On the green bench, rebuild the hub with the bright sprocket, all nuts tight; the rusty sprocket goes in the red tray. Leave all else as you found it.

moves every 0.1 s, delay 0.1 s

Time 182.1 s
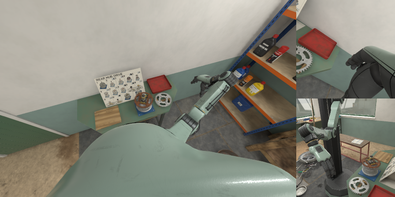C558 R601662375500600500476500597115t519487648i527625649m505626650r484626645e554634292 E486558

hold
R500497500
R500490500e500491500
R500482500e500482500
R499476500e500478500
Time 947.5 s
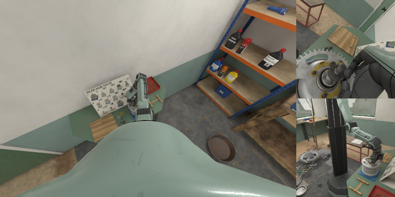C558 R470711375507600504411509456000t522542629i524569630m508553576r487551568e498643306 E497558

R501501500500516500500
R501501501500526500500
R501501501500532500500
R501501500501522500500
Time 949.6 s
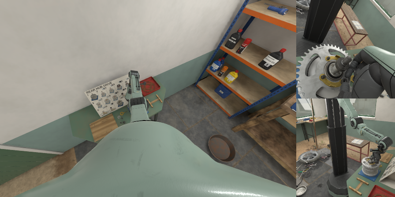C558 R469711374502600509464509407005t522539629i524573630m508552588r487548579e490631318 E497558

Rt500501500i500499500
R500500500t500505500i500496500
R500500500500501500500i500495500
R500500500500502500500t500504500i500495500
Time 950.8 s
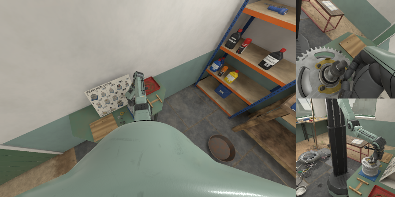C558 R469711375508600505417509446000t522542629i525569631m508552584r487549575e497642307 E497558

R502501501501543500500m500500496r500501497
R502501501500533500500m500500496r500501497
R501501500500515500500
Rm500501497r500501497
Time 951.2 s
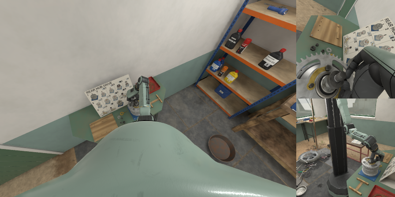C558 R470711376509600500400509496000t522542629i525569631m508552579r487549571e500650296 E497558

R500501500501500500500
hold
Rm500501499r499502499
R500500500t501504498i501495498r500501500
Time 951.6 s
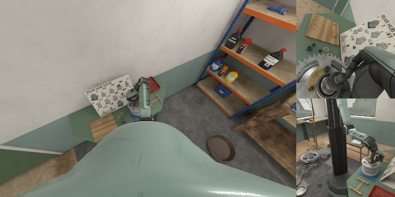C558 R470711375509600501400509497000t522542629i525569631m508553576r487550568e500650295 E497558

R500499500t500499500i500499500m500500501r500499501
R499497499500490500500i500501500m500499501
R499497499500472500500t500499500r500499500
R499498499500460500500t500499500i500502500
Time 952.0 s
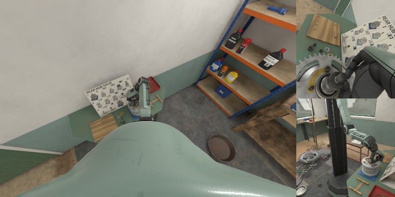C558 R470711375509600502402509485001t522541629i525569631m508553577r487550569e499647300 E497558

R499499499499457500500t500497500i499504500m500499504r500499503
R499500499499457500500t500498500m500500507r500499507
R499501498500457500500m500500507
R499501497500457499500m500500507r500499507
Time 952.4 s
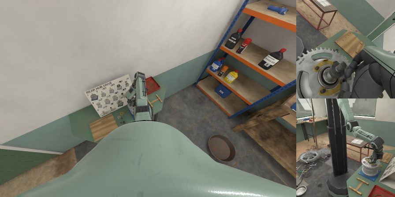C558 R470711375505600507431509428005t522539629i524573631m508553582r487549574e494636313 E497558

R500501498500463499500m500500505
R500501499499480499500r500500503
R500500499499494499500m500500502
Rr500500501
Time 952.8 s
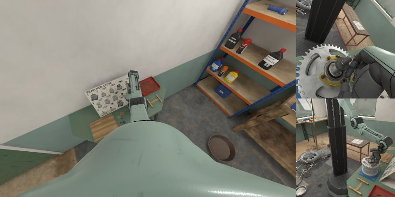C558 R469712374503600508467509406005t522539629i524574631m508553588r487548579e489630318 E497558

hold
R500500500
Rt500501500i500499500
Rt500504500i500495500
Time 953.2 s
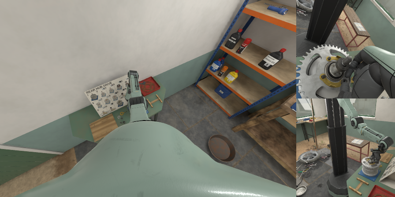C558 R469711374503600508467509406005t522539629i524574631m508552589r487548580e489630318 E497558

R500500501500501500500t500505500
R501500500500502500500t500501500i501494500
R501500499500502500500t500498500i501494500
R500501500500506500500t501502498i501497498
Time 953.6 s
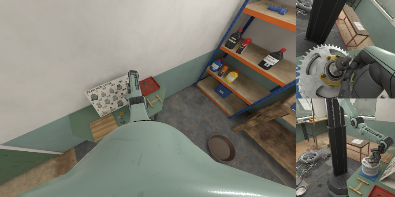C558 R469711374503600508466509407000t522541629i524569632m508552589r487548580e489630318 E497558

R500501501500512500500t501507496i501496496m500500497r500500497
R501500502500523500500t501510495i501493495m500500496r500500496
R501500502500535501500
R501500502501542501500t502510496m500500496r500500496
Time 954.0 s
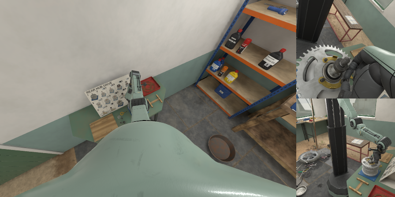C558 R469711374506600507442509419000t522541628i524569631m508552586r487548576e494636314 E497558

R502500502501544500500i502491496m500500496
R502500502500545500500m500500496r500500497
R502501502500545500500m500500496r500501497
R502501501501536501500
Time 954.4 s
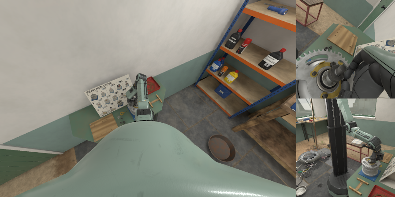C558 R470711375509600502404509473000t522542629i525569631m508552581r487548573e499647300 E497558

R501501500501518501500i501491495m500500496r500501497
R501501500
Rm500501498r500501498
hold
